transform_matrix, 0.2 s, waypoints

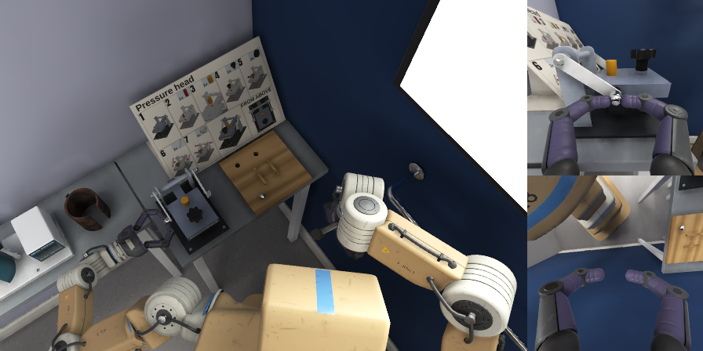R 278 2 1131, -4 0 -100, 71 71 -3, 28, tips 0 -23 130, 0 22 131. L 257 451 901, 81 -59 0, -59 -81 0, 12, tips 0 16 126, 0 -13 127. Base. Camera -39 74 2080, 39 13 -91, 31 -95 0
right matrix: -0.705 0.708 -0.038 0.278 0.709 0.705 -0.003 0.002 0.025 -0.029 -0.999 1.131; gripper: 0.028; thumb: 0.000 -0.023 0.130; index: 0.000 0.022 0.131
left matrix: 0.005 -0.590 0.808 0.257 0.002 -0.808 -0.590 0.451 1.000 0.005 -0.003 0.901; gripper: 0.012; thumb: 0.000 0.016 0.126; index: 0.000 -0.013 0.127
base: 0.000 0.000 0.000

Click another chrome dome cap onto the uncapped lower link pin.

right matrix: -0.705 0.708 -0.039 0.280 0.709 0.705 -0.003 0.001 0.026 -0.030 -0.999 1.131
left matrix: 0.001 -0.594 0.805 0.262 0.000 -0.805 -0.594 0.446 1.000 0.001 -0.001 0.903; gripper: 0.000; thumb: 0.000 0.003 0.122; index: 0.000 0.009 0.117
